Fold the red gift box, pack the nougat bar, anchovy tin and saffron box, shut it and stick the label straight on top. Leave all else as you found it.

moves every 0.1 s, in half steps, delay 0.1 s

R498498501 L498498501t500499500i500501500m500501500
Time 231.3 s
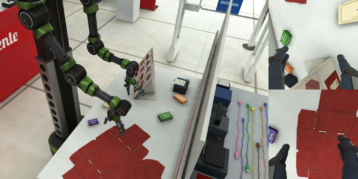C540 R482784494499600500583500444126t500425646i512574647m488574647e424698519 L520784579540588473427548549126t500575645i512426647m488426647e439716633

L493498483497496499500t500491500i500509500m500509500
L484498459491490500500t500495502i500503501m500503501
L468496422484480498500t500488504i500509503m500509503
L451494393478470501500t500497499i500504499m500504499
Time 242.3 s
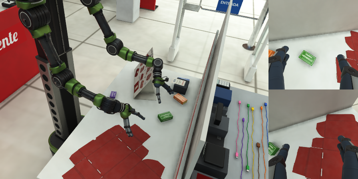C540 R518758476559574468445508417126t500425646i512574647m488574647e403710525 L570758544547574451434492425126t500575645i512426647m488426647e477705618

B500497499
B501488495
B501475490
B502462485
B502451481
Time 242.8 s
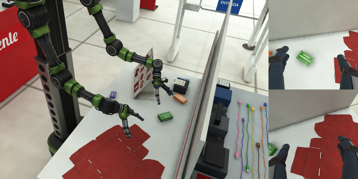C540 R513758469558574466443507418126t500425646i512574647m488574647e396710517 L567759536545574450433491426126t500575645i512426647m488426647e472705608

B503443477
B502438475
B503437475
B502440476
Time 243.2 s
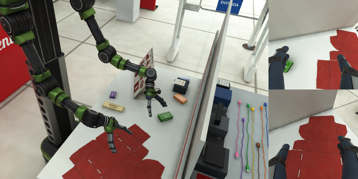C540 R490758439556574463438508422126t500425646i512574647m488574647e377710496 L548758502542574448428492431126t500575645i512426647m488426647e460705581

B502445478
B502453481
B502463485
B501475490
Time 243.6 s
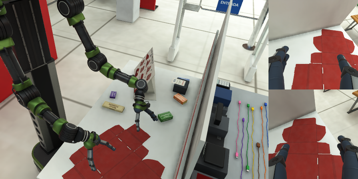C540 R469758415554574460434508426126t500425646i512574647m488574647e361710480 L530758475539574445424493435126t500575645i512426647m488426647e448705560

B501488495
hold
hold
hold
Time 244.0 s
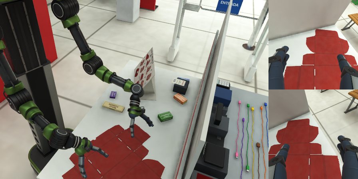C540 R464758410553574459433508426126t500425646i512574647m488574647e358710478 L526758469539574445423492436126t500575645i512426647m488426647e446705557

hold
hold
hold
hold
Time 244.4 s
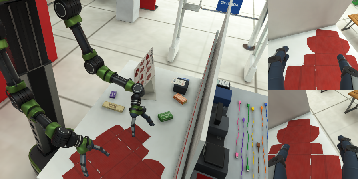C540 R465758410553574459433508426126t500425646i512574647m488574647e358710478 L527758470538574445423492436126t500575645i512426647m488426647e446705557

hold
hold
hold
R498504501e503504498 L498504501e503504498
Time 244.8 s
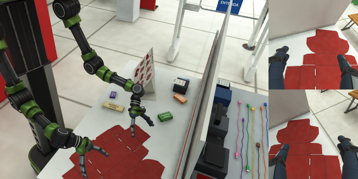C540 R465758410553574459433508426126t500425646i512574647m488574647e358710478 L527758469538574445423492436126t500575645i512426647m488426647e446705557

R497516499e503516498 L497516499e503516498
R497534499e503534498 L497534499e503534498
R497550499e503548498 L497550499e503546498
R498566501e503554498 L498564501e505554497
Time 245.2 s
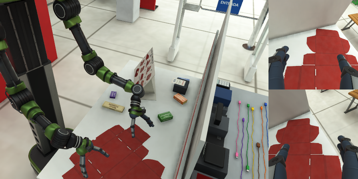C540 R464762410553574459433508426126t500425646i512574647m488574647e358714478 L527762469538574445423492436126t500575645i512426647m488426647e446709557

R498568501e503556498 L498566501e505554497
R499564503e503556498 L499562503e505554497
R498556501e503556498 L498556501e503554498
R497554502e503556498 L497554502e503556498
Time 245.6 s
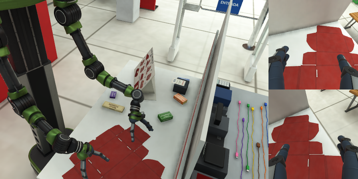C540 R465772410553574459433508426126t500425646i512574647m488574647e359723477 L527772469538574445423492436126t500575645i512426647m488426647e446718557

R497556502e503556498 L497556502e503556498
R498554501e503556498 L498554501e503556498
R498556501e503556498 L498556501e503556498
R498554501e503556498 L498554501e503556498
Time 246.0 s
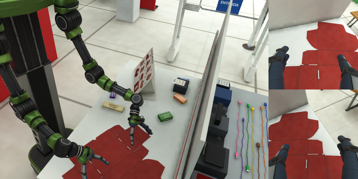C540 R464781410553574459433508426126t500425646i512574647m488574647e358732477 L527781469538574445423492436126t500575645i512426647m488426647e446727557

R498554501e503556498 L498554501e503556498
R498546501e502556499 L498546501e502556499
R498534501e502546499 L498534501e502546499
hold
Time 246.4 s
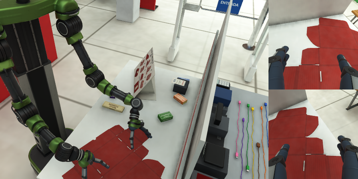C540 R465790410553574459433508426126t500425646i512574647m488574647e358741478 L527790469538574445423492436126t500575645i512426647m488426647e446736557

hold
hold
hold
R498530504 L496528505
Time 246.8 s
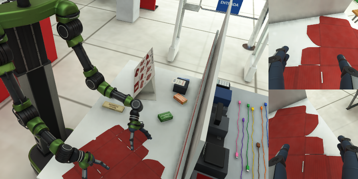C540 R465791410553574459433508426126t500425646i512574647m488574647e358743478 L527791469538574445423492436126t500575645i512426647m488426647e446738557

R498558508 L498556508
R498574508 L498574511
R500570507 L499570510
R499558506499500498500 L497558507
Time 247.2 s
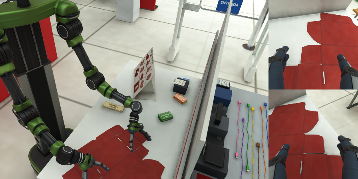C540 R465799411553574459433508426126t500425646i512574647m488574647e359742477 L527799470538574445423492436126t500575645i512426647m488426647e448737557

R498546504 L498546504
R497530502 L497530502
hold
hold
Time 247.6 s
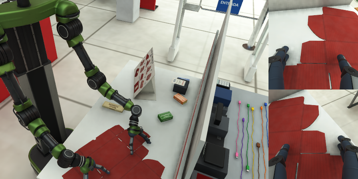C540 R465805411554573458433507426126t500425646i512574647m488574646e360742476 L527805471539573445423493436126t500575645i512426647m488426646e449736555

hold
hold
hold
R489504509 L490504511m500501501
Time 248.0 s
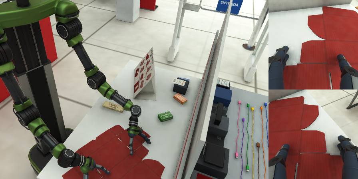C540 R465805412553573457433506426126t500425646i512574647m488574646e361742476 L527805471540573445423495437126t500575645i512426647m488426646e449736555

R482498516506498498500 L480500520
R476498525506492498500 L460498538497492507500
R476496530503488498500 L442498551498486504500
R477496531503484498500 L432498560498482504500
